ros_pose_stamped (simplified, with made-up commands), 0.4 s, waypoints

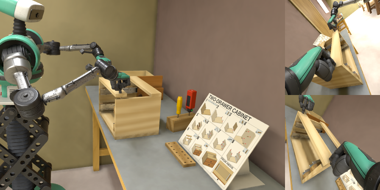R 488 -252 262, 24 24 -94, 66 67 34, 0, tips 21 44 81, 17 48 125, 6 44 74, -10 40 66, -22 39 60. L 464 123 252, 9 -31 -95, -26 91 -33, 0, tips 21 -44 80, 17 -48 125, 6 -43 75, -10 -40 66, -22 -39 59. Base. Camera 203 -1506 646, 29 91 -30, 96 -29 5
right_pose: {position: {x: 0.4880, y: -0.2523, z: 0.2617}, orientation: {x: 0.374, y: 0.911, z: 0.159, w: 0.065}}
right_gripper: {position: 0.0000}
right_thumb: {thumb_x: 0.0213, thumb_y: 0.0439, thumb_z: 0.0805}
right_index: {index_x: 0.0171, index_y: 0.0482, index_z: 0.1247}
right_middle: {middle_x: 0.0064, middle_y: 0.0437, middle_z: 0.0743}
right_ring: {ring_x: -0.0101, ring_y: 0.0399, ring_z: 0.0662}
right_little: {little_x: -0.0223, little_y: 0.0386, little_z: 0.0596}
left_pose: {position: {x: 0.4635, y: 0.1232, z: 0.2525}, orientation: {x: -0.135, y: 0.977, z: -0.164, w: 0.022}}
left_gripper: {position: 0.0000}
left_thumb: {thumb_x: 0.0209, thumb_y: -0.0439, thumb_z: 0.0803}
left_index: {index_x: 0.0172, index_y: -0.0477, index_z: 0.1245}
left_middle: {middle_x: 0.0057, middle_y: -0.0432, middle_z: 0.0747}
left_ring: {ring_x: -0.0102, ring_y: -0.0401, ring_z: 0.0661}
left_little: {little_x: -0.0223, little_y: -0.0386, little_z: 0.0593}
base: {forward: 0.0000, left: 0.0000, turn_left: 0.000}

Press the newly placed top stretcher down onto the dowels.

right_pose: {position: {x: 0.4891, y: -0.2514, z: 0.2640}, orientation: {x: 0.374, y: 0.912, z: 0.155, w: 0.061}}
right_thumb: {thumb_x: 0.0221, thumb_y: 0.0444, thumb_z: 0.0806}
right_index: {index_x: 0.0173, index_y: 0.0466, index_z: 0.1239}
right_middle: {middle_x: 0.0066, middle_y: 0.0437, middle_z: 0.0743}
right_ring: {ring_x: -0.0104, ring_y: 0.0399, ring_z: 0.0665}
right_little: {little_x: -0.0218, little_y: 0.0386, little_z: 0.0597}
left_pose: {position: {x: 0.4652, y: 0.1229, z: 0.2521}, orientation: {x: -0.136, y: 0.977, z: -0.163, w: 0.021}}
left_thumb: {thumb_x: 0.0211, thumb_y: -0.0445, thumb_z: 0.0803}
left_index: {index_x: 0.0174, index_y: -0.0485, index_z: 0.1251}
left_middle: {middle_x: 0.0057, middle_y: -0.0427, middle_z: 0.0749}
left_ring: {ring_x: -0.0102, ring_y: -0.0403, ring_z: 0.0657}
left_little: {little_x: -0.0222, little_y: -0.0386, little_z: 0.0592}
base: {forward: 0.0001, left: -0.0001, turn_left: 0.000}
